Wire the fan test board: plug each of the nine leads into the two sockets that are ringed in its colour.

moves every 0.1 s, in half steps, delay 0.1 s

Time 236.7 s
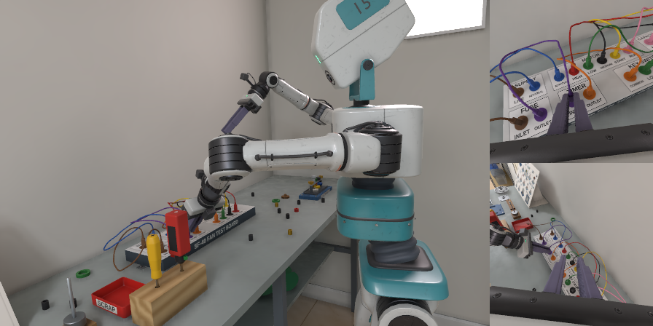C510 R480525566433570477467500594024e581515614 L446604523453573550573500568011e491527421

L501540497
L501526497500500500500
L501510497506500506500
L499506498505500504500
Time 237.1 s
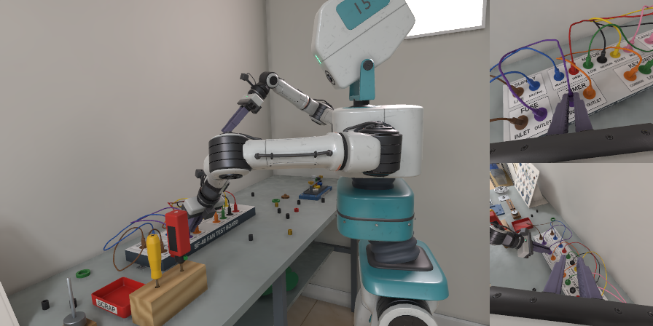C510 R479526567433571477467500594024e581515615 L446604523452572551573500568011e491529419

hold
hold
hold
L500504500
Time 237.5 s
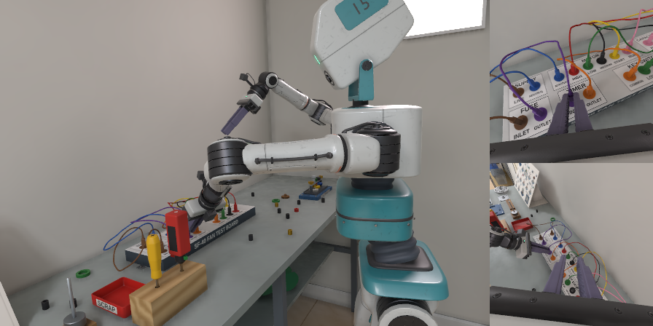C510 R479526567433571477467500594024e581515614 L446604523452570552573500568011e491529419

L500500500499500498510
L500500500499500498509
hold
hold
hold
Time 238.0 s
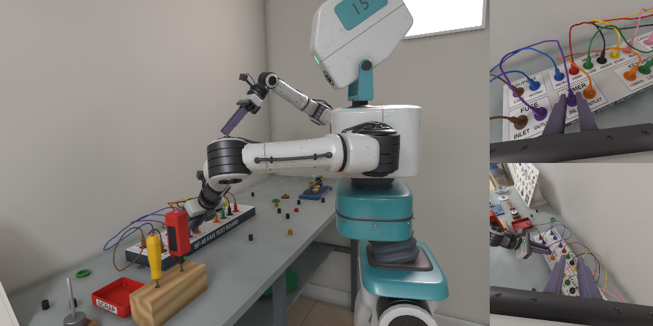C510 R479526567433571477467500594024e581515614 L446604522452571552573500568020e491529419

L500502500
L500504500500500500480
hold
hold
hold
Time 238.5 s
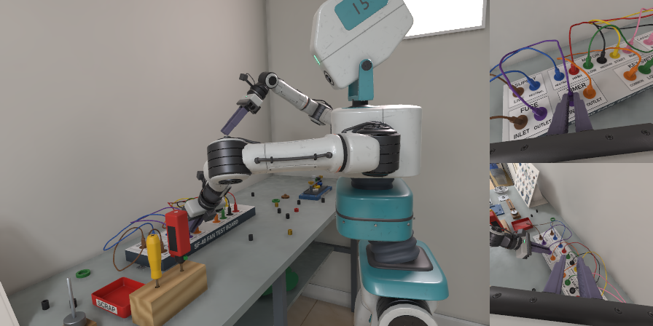C510 R479526567433571477467500594024e581515614 L446604522452571552573500568011e491529419

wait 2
L500516500
L500528500496500498500e499504510
L499536498e500504512
L501542497494498494500
L501542497
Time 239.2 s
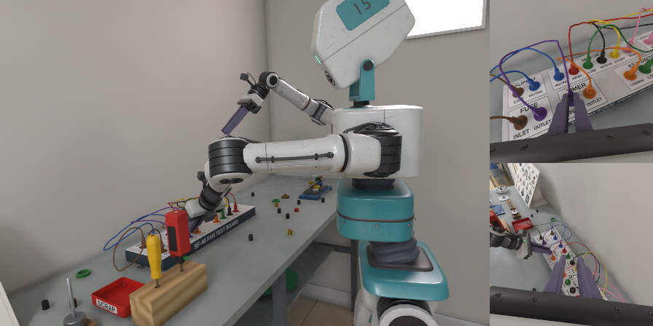C510 R480525566433570477467500594024e581515614 L446604523451570552573500568011e491529419

L501536497494500494500
L501518497498500497500
L499504498499500498500
L500500500
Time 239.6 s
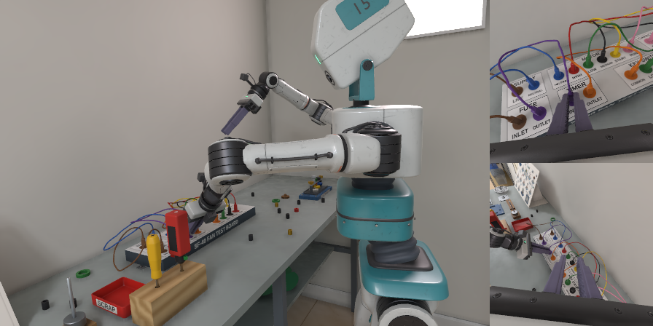C510 R479526567433571477467500595024e581515615 L446605523451570552573500568011e491530419

hold
hold
hold
L500498500
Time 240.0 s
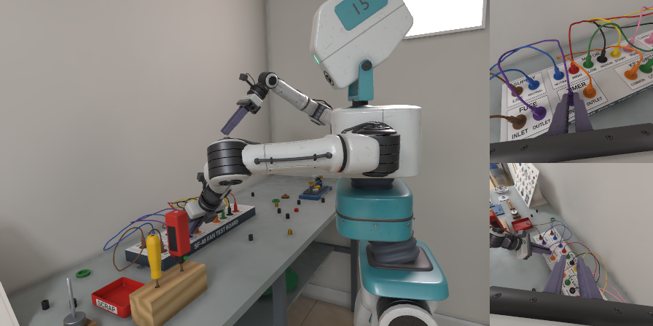C510 R479526567433571477467500594024e581515614 L446605523452571552573500568011e491529419

L500496500
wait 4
L500492500
hold
hold
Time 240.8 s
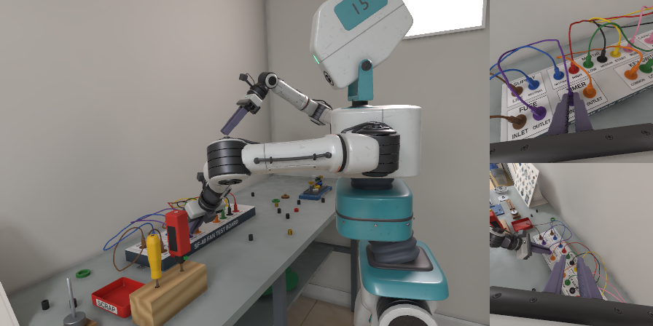C510 R479526567433571477467500594024e581515614 L446605523452571551573500568011e491529419

hold
L500492500501500502513
hold
hold
hold
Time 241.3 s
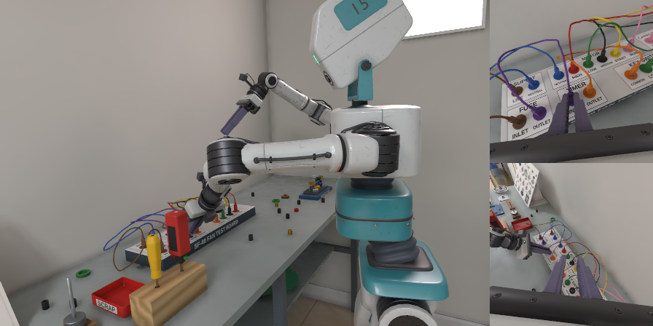C510 R479526567433571477467500594024e581515614 L446605523452571551573500568012e491529419

hold
hold
hold
hold
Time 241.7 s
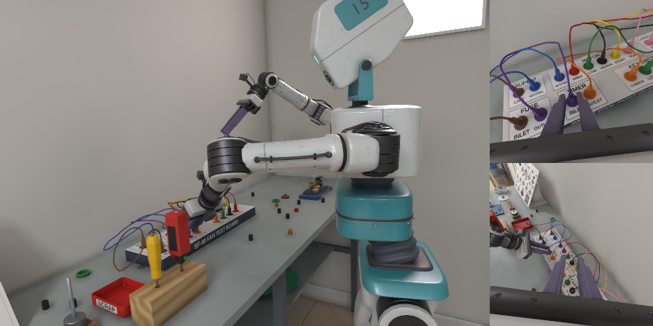C510 R479526567433571477467500594024e581515614 L446604523452571552573500568024e491528419

hold
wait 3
L500502500
L500504500
hold
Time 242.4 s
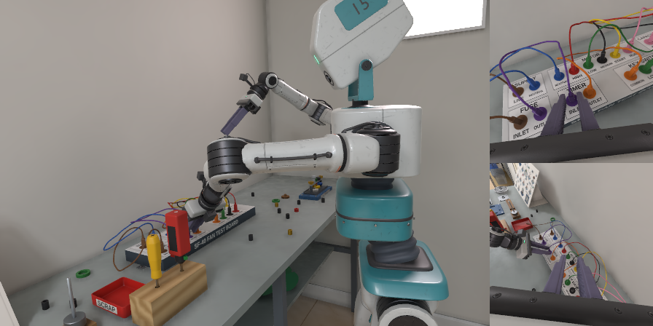C510 R479526567433571477467500594024e581515614 L446605523452571552573500568024e491529419

hold
L500500500
hold
L504494495
L512480486
L524462474
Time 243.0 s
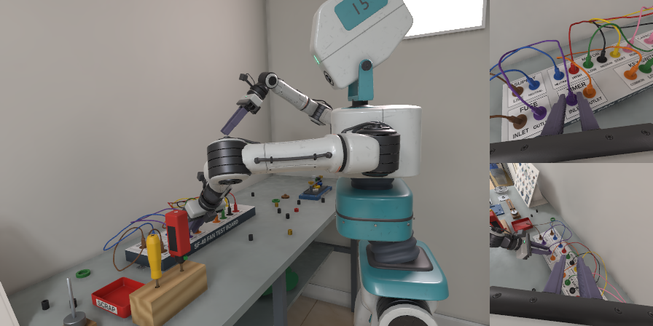C510 R479526567433571477467500594024e581515614 L446605522452571552573500568024e491529419

L536444460e509460448
L542430454e513450441
L544426453e518450440
L540428458e520452448
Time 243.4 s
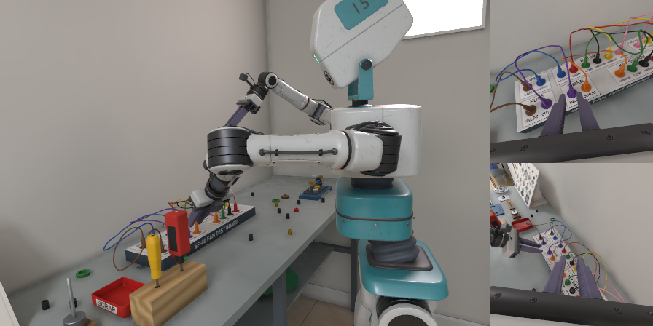C510 R479526567433571477467500594024e581515615 L455591513452570552573500568024e494519405

L532434464
L522444475
L511458487
L504474495
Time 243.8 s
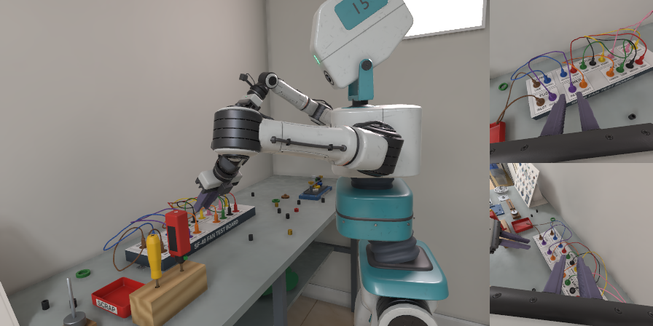C510 R479526567433571477467500594024e581515615 L461578506452570552573500568024e497512399

L502490499
hold
L500500500
hold
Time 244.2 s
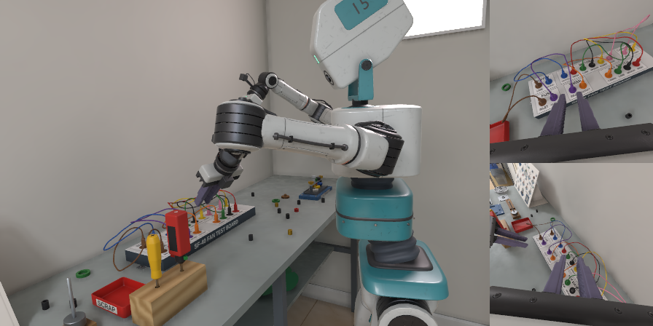C510 R479526567433571477467500594024e581515615 L462575506452571552573500568024e498511398

hold
hold
hold
hold
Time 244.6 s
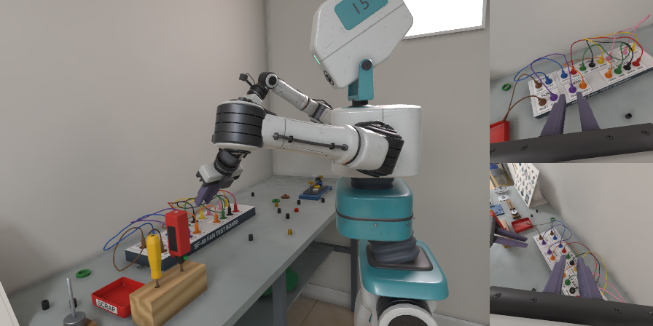C510 R479526567433571477467500594024e581515615 L462575506452571552573500568024e498511398

hold
hold
hold
hold
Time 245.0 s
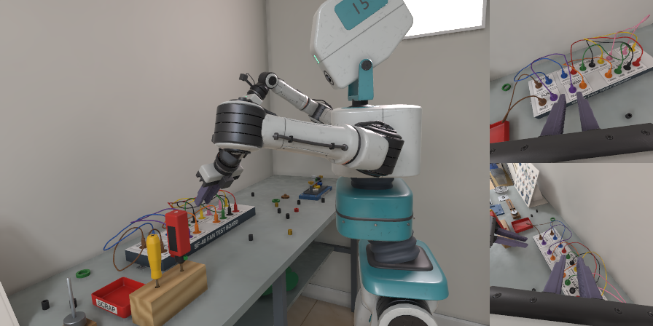C510 R479526567433571477467500594024e581515615 L462575506452571552573500568024e498511398

done
